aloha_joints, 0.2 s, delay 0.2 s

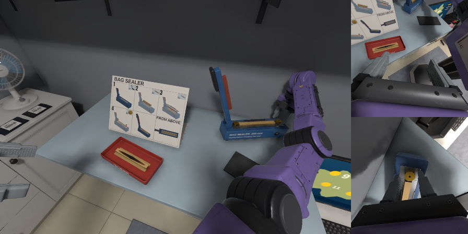R joints -47 74 -100 41 12 127 -3, 139 -849 947, -1 -1 -100, -94 34 0, 40. L joints 116 48 82 98 129 83 -81, 449 47 1167, -22 -75 -62, -97 26 3, 94. Torso joints 722. Base. Camera 110 -60 1451, 54 -53 -65, -71 -71 0
[2.026, 0.835, 1.439, 1.717, 2.246, 1.449, -1.422, 1.00, -0.813, 1.295, -1.741, 0.712, 0.214, 2.214, -0.046, 0.43, 0.722, 0.000, 0.000, 0.000]

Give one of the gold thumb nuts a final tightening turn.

[2.026, 0.836, 1.439, 1.717, 2.247, 1.449, -1.422, 1.00, -0.786, 1.284, -1.778, 0.713, 0.233, 2.188, -0.022, 0.43, 0.722, 0.000, 0.000, 0.000]
